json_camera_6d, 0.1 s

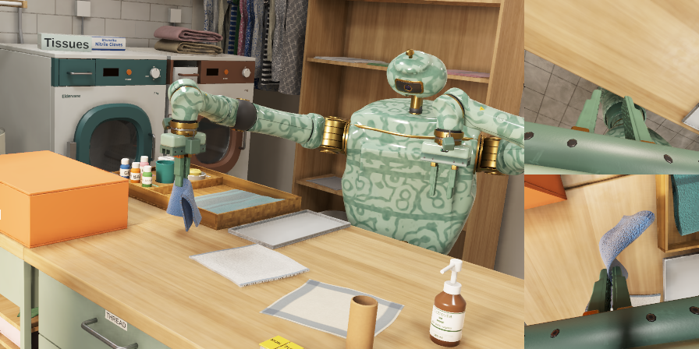R -201 17 1652, -7 97 22, 66 -12 75, 5. L 438 43 1623, -7 97 22, -88 -16 45, 30. Base. Camera 545, 8 -97 -22
{"right": {"position": [-0.201, 0.017, 1.652], "rotation": [-0.752, -0.197, 0.629, 0.655, -0.115, 0.747], "gripper": 0.005}, "left": {"position": [0.438, 0.043, 1.623], "rotation": [-0.471, 0.159, -0.868, -0.880, -0.161, 0.448], "gripper": 0.030}, "base": [0.000, 0.000, 0.000]}

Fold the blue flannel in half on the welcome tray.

{"right": {"position": [-0.201, 0.017, 1.653], "rotation": [-0.752, -0.198, 0.628, 0.654, -0.117, 0.747], "gripper": 0.005}, "left": {"position": [0.438, 0.043, 1.623], "rotation": [-0.471, 0.160, -0.868, -0.880, -0.161, 0.448], "gripper": 0.030}, "base": [0.000, 0.000, 0.000]}
